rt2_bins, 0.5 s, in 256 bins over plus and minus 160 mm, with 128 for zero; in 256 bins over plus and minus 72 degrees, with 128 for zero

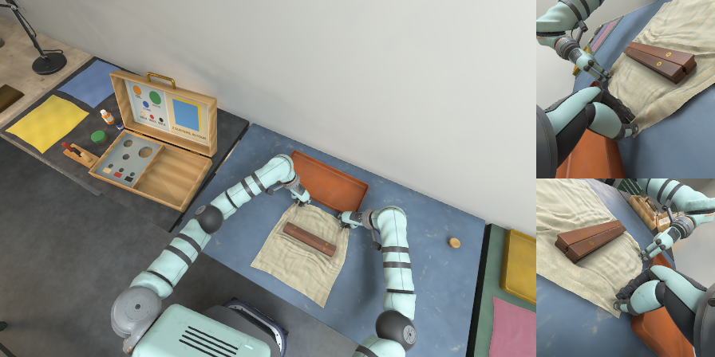R 639 -143 13, 0 1 -100, 0 100 1, 0, tips 12 30 105, 18 42 105, 4 42 106. L 637 38 12, 0 1 -100, 0 100 1, 3, tips 12 -28 104, 18 -44 105, 4 -43 105. Base. Camera 268 -47 910, 40 24 -89, 49 -87 -1

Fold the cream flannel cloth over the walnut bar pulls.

0 125 128 140 128 128 128 255 133 154 111 126 110 118 129 119 122 125 128 141 128 128 128 254 129 118 125 127 135 126 128 132 127 128 128 128
